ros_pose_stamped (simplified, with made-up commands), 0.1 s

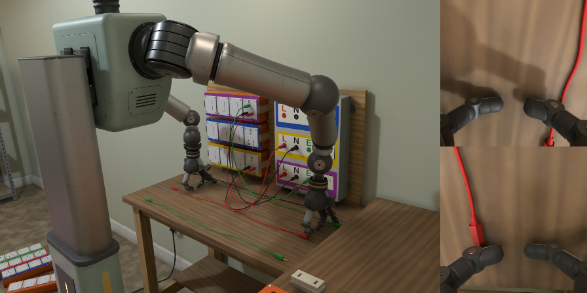R 493 -343 9, -10 1 -99, 99 1 -10, 21, tips 0 -20 129, 23 102 129, 0 19 131, -23 104 128. L 504 255 4, -3 1 -100, -100 -1 3, 20, tips 0 20 129, 23 -103 129, 0 -18 131, -23 -103 129. Base. Camera -456 -908 626, 67 69 -28, 70 -71 -6
right_pose: {position: {x: 0.4930, y: -0.3434, z: 0.0092}, orientation: {x: -0.703, y: -0.710, z: 0.035, w: 0.039}}
right_gripper: {position: 0.0209}
right_thumb: {thumb_x: 0.0000, thumb_y: -0.0199, thumb_z: 0.1287}
right_index: {index_x: 0.0230, index_y: 0.1024, index_z: 0.1291}
right_middle: {middle_x: 0.0000, middle_y: 0.0187, middle_z: 0.1307}
right_ring: {ring_x: -0.0230, ring_y: 0.1036, ring_z: 0.1283}
left_pose: {position: {x: 0.5038, y: 0.2550, z: 0.0035}, orientation: {x: 0.709, y: -0.705, z: -0.014, w: 0.009}}
left_gripper: {position: 0.0204}
left_thumb: {thumb_x: 0.0000, thumb_y: 0.0197, thumb_z: 0.1287}
left_index: {index_x: 0.0230, index_y: -0.1025, index_z: 0.1293}
left_middle: {middle_x: 0.0000, middle_y: -0.0185, middle_z: 0.1306}
left_ring: {ring_x: -0.0230, ring_y: -0.1032, ring_z: 0.1287}
base: {forward: 0.0000, left: 0.0000, turn_left: 0.000}

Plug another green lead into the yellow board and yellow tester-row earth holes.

right_pose: {position: {x: 0.4840, y: -0.3439, z: 0.0134}, orientation: {x: -0.703, y: -0.709, z: 0.036, w: 0.040}}
right_gripper: {position: 0.0206}
right_thumb: {thumb_x: 0.0000, thumb_y: -0.0199, thumb_z: 0.1288}
right_index: {index_x: 0.0230, index_y: 0.1019, index_z: 0.1299}
right_middle: {middle_x: 0.0000, middle_y: 0.0188, middle_z: 0.1306}
right_ring: {ring_x: -0.0230, ring_y: 0.1026, ring_z: 0.1293}
left_pose: {position: {x: 0.4986, y: 0.2550, z: 0.0087}, orientation: {x: 0.709, y: -0.705, z: -0.014, w: 0.010}}
left_thumb: {thumb_x: 0.0000, thumb_y: 0.0191, thumb_z: 0.1288}
left_index: {index_x: 0.0230, index_y: -0.1022, index_z: 0.1297}
left_middle: {middle_x: 0.0000, middle_y: -0.0186, middle_z: 0.1305}
left_ring: {ring_x: -0.0230, ring_y: -0.1021, ring_z: 0.1288}
